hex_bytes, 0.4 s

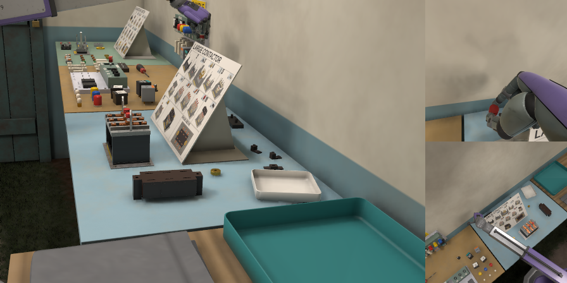R -28 202 1664, 12 92 39, 96 0 -28, 0, tips 15 36 121, 16 63 122, 7 33 70, -8 29 64, -17 31 56. Base. Camera 479, 2 34 94, 100 -5 0

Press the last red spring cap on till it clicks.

428540889800800800FFF800800800800800800800800800800800800800800800800800800
